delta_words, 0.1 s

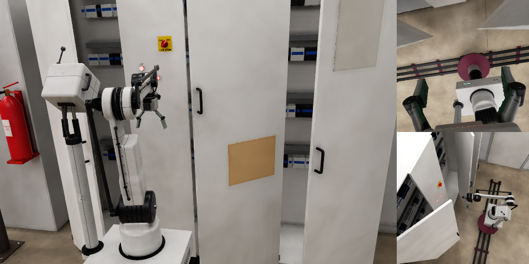R -263 477 1549, 0 100 0, 98 0 -20, 126. Base. Camera 1695, -1 31 95, 100 4 0

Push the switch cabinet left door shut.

R left 2 near 1 tipaway 3 tipright 1 close 40
